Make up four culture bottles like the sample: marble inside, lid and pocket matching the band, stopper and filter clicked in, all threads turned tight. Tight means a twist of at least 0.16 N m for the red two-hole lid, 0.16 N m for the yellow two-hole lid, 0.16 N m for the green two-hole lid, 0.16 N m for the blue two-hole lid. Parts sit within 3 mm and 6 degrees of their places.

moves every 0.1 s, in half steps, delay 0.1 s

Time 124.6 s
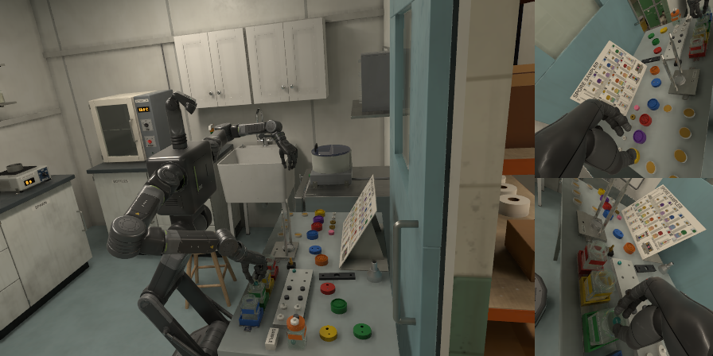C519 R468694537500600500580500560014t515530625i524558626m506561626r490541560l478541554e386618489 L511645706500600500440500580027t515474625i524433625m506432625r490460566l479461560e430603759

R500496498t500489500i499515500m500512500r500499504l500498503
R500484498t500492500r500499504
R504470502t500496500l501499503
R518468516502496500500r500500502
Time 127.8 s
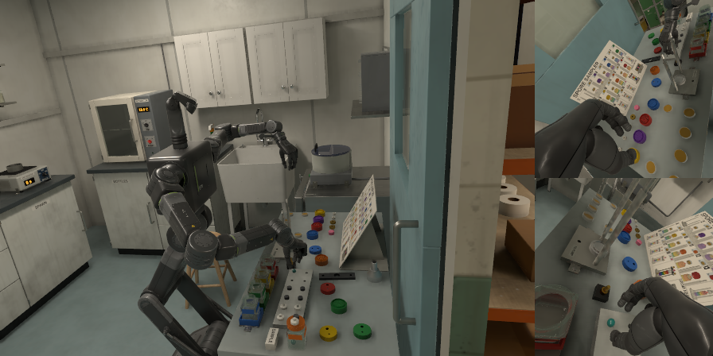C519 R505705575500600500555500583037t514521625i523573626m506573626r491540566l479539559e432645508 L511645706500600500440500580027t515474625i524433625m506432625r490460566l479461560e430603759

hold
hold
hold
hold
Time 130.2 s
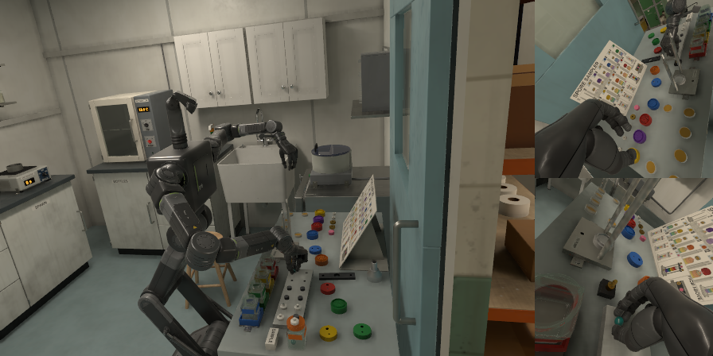C519 R505712576500600500555500583010t515529624i524553626m506554625r491540566l479539559e432647510 L511645706500600500440500580027t515474625i524433625m506432625r490460566l479461560e430603759

R498494498t501509498i499494498
R498484498t501507499r500500497
R500472498t501505499i498495499m500498499r500500497l500500497
R494448500t501505499i498496499
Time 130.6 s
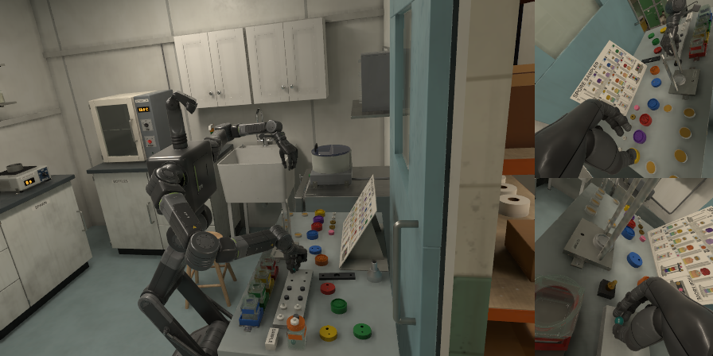C519 R505711575500600500555500583008t515530624i525552626m506554625r490540562l479539557e432647510 L511645706500600500440500580027t515474625i524433625m506432625r490460566l479461560e430603759

R480420502r500501498l500501499
R454406507m500499499l500501500
R422414510t502506499i500498500
R402438514
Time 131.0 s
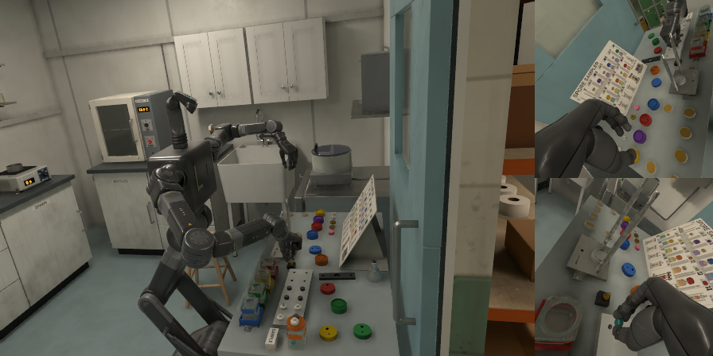C519 R499696576500600500555500583008t514529625i523550626m506554624r490541560l479540555e430641505 L512645706500600500440500580027t515474625i524433625m506432625r490460566l479461560e430603759

R396466514
R416494512
R448518507
R476524504
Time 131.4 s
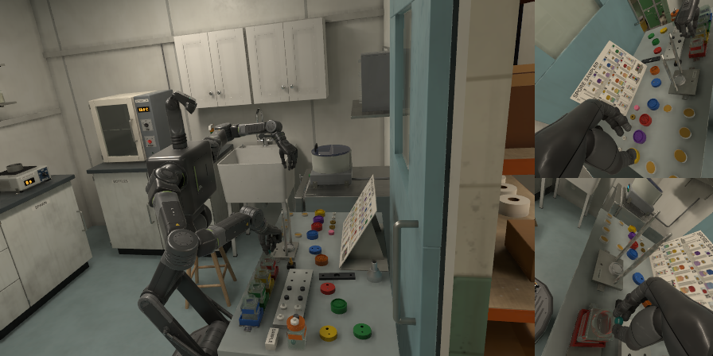C519 R480690579501600500555500583008t515530625i525552626m506555625r490541560l479540555e420638499 L511645706500600500440500580027t515474625i524433625m506432625r490460566l479461560e430603759

R492516500500498502500
hold
hold
Rt502505498i498496498m500499500
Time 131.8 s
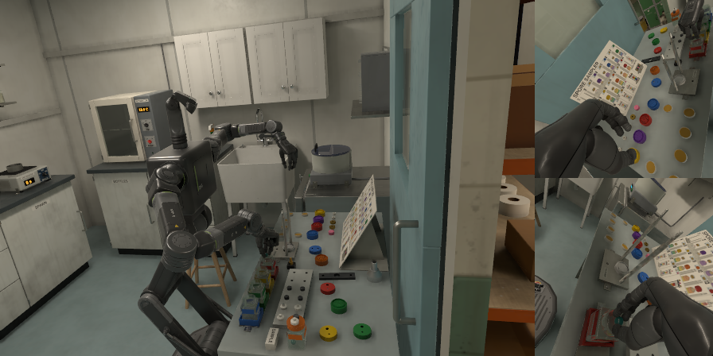C519 R479693580500600500555500584008t515530625i525552626m506555625r490541560l479540555e418639498 L511645706500600500440500580027t515474625i524433625m506432625r490460566l479461560e430603759

Rt502504499i499497499
R500502498t500501500i500499500
Rt500499500i501500500m500501499
R500502498i500501500m500502500
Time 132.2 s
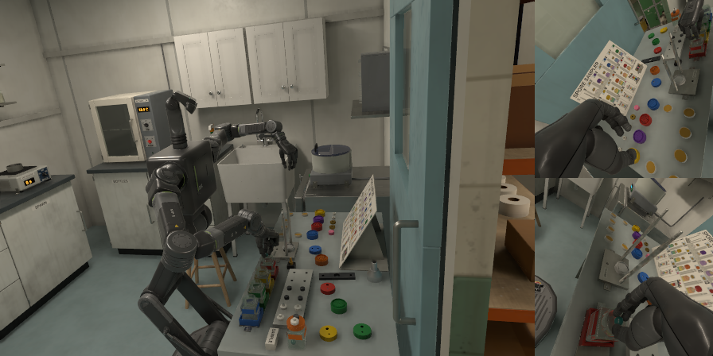C519 R479693580500600500555500584010t515529625i525553627m506555625r490541560l479540555e418639499 L511645706500600500440500580027t515474625i524433625m506432625r490460566l479461560e430603759

Rt500498500i500502500m500503500
Rt500498500i501507501m500503500
Rt500496500i500507499m500507500r500500501l500500501
Rt500491499i500521498m500512500r500500502l500500502
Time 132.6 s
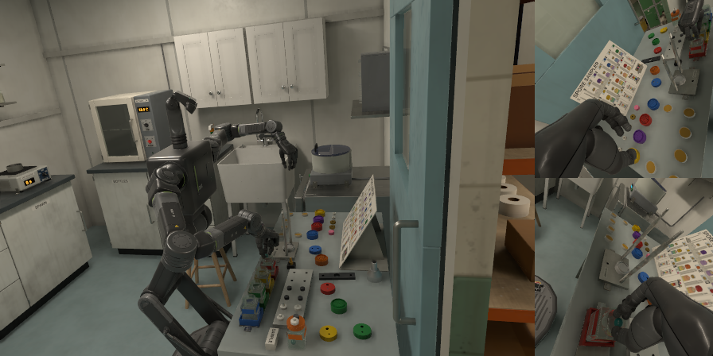C519 R479694580500600500555500584014t515526625i524552626m506558624r490541560l479540555e418639499 L511645706500600500440500580027t515474625i524433625m506432625r490460566l479461560e430603759

R500496498t500487500i500521500m500516501r500499503l500499504
R500484498t500485500i500522500m500518501r500499503l501499503
R504470500t500483500i500519500m500518500
R524468504500496498500t500483500i499518499m500518500r500500502l500500501e524486502
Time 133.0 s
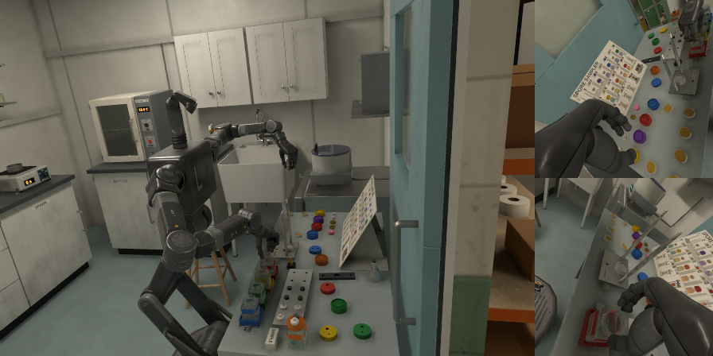C519 R479692580500600500555500584049t515512625i524576626m506577625r491540563l479539558e418639498 L511645706500600500440500580027t515474625i524433625m506432625r490460566l479461560e430603759

R550480511500490498500t500489500m500513500l500500501
R586496520500482500500t500496500i500507500r500500502
R611506528500476500500t500502500
R621512540500472500500
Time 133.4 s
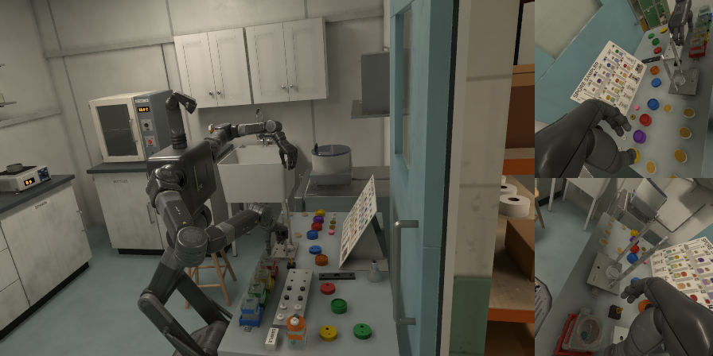C519 R491689583500600500547500588078t515499625i524592625m507592625r491540565l479539559e427638502 L511645706500600500440500580027t515474625i524433625m506432625r490460566l479461560e430603759

R619512554500470500500
R611512570500470500500
R604512580500470498500
R588514592500472498500
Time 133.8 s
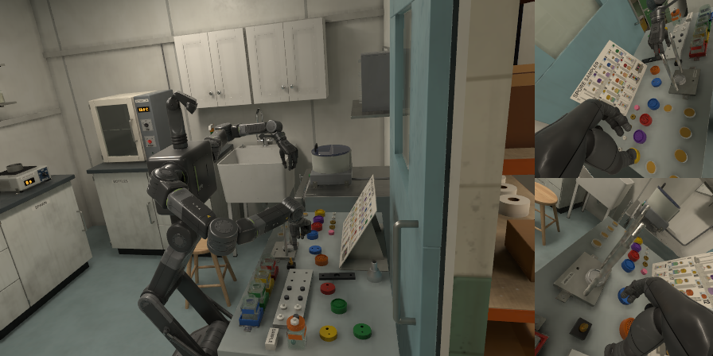C519 R514692595499600500528500596076t515501625i524592626m507592625r491540566l479539559e448641519 L512645706500600500440500580027t515474625i524433625m506432625r490460566l479461560e430603759

R576518600500472498500
R560534595500476498500
R546552579500480498500
R527560549e522504596
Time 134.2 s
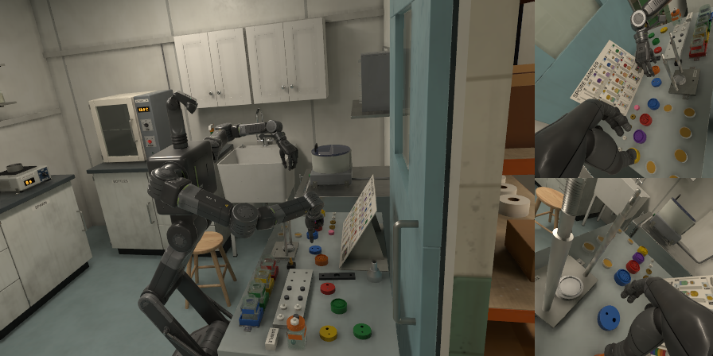C519 R529697614499600500510500600076t515501625i524592626m507592625r491540566l479539559e463641547 L512645706500600500440500580027t515474625i524433625m506432625r490460566l479461560e430603759

R512552520500496498500e509502554
R502532500
hold
R498500498500500498500
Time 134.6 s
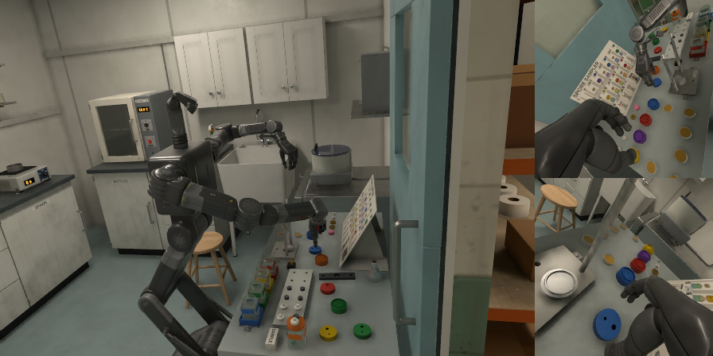C519 R531706619500600500506500600076t515501625i524592626m507592625r491540566l479539559e466642560 L512645706500600500440500580027t515474625i524433625m506432625r490460566l479461560e430603759

hold
hold
hold
hold
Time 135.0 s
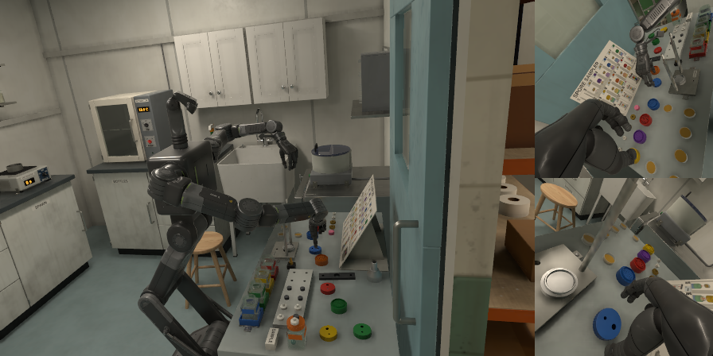C519 R531706619500600500506500600076t515501625i524592626m507592625r491540566l479539559e466642560 L512645706500600500440500580027t515474625i524433625m506432625r490460566l479461560e430603759

hold
hold
hold
hold
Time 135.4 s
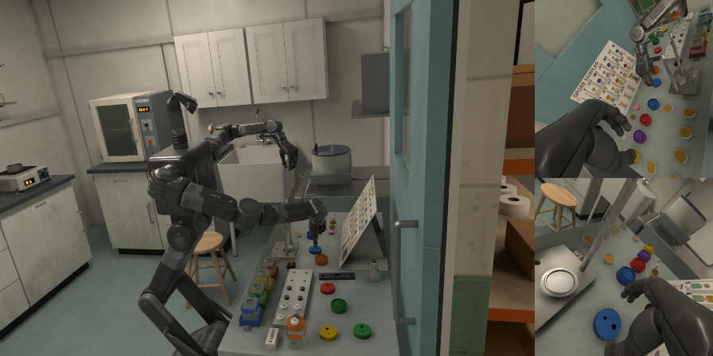C519 R531706619500600500506500600076t515501625i524592626m507592625r491540566l479539559e466642560 L512645706500600500440500580027t515474625i524433625m506432625r490460566l479461560e430603759

hold
hold
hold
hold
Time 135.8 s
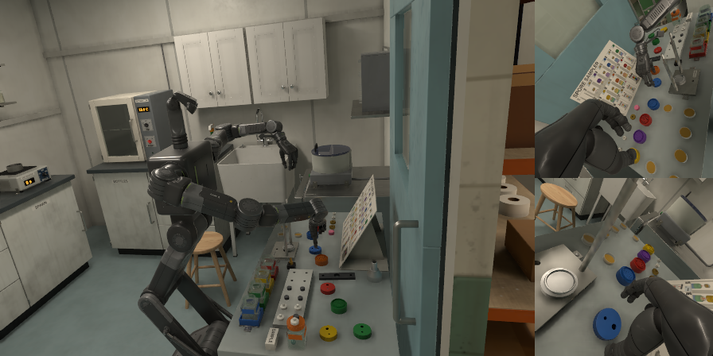C519 R531706619500600500506500600076t515501625i524592626m507592625r491540566l479539559e466642560 L512645706500600500440500580027t515474625i524433625m506432625r490460566l479461560e430603759

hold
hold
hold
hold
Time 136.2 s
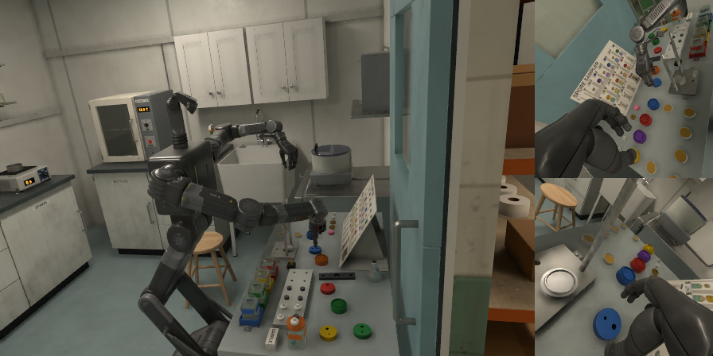C519 R531706619500600500506500600076t515501625i524592626m507592625r491540566l479539559e466642560 L512645706500600500440500580027t515474625i524433625m506432625r490460566l479461560e430603759

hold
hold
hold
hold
